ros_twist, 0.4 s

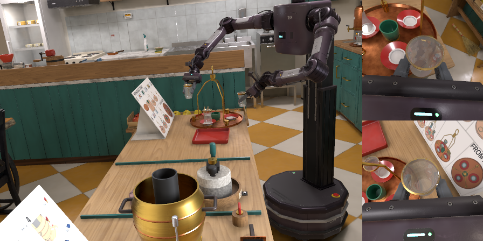R 614 -328 174, 57 42 -70, 60 -80 0, 44. L 352 -145 109, 47 -63 -61, -80 -60 0, 43. Base. Camera 1453 1574 651, -36 -88 -30, -91 40 -10

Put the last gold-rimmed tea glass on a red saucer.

right_twist: {linear: {x: -0.105, y: 0.006, z: -0.060}, angular: {x: 0.00, y: 0.00, z: 0.00}}
right_gripper: {position: 0.039}
left_twist: {linear: {x: 0.001, y: 0.001, z: 0.000}, angular: {x: 0.00, y: 0.00, z: 0.00}}
left_gripper: {position: 0.040}
cmd_vel: {linear: {x: 0.000, y: 0.000}, angular: {z: 0.000}}
